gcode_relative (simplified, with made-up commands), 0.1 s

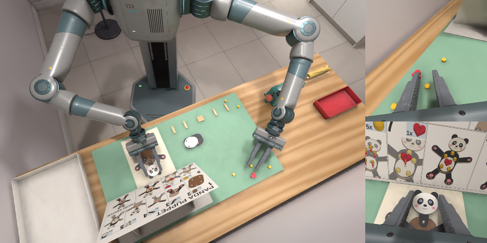R 725 51 33, 66 32 -68, 44 -90 0, 56. L 687 504 53, 71 -36 -60, -44 -90 0, 30. Base. Camera 893 181 1005, -39 0 -92, -4 100 1

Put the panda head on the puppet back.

T1 G91 G1 X0.0 Y0.0 Z0.0 A0.0 B0.0 C0.0 S71.4
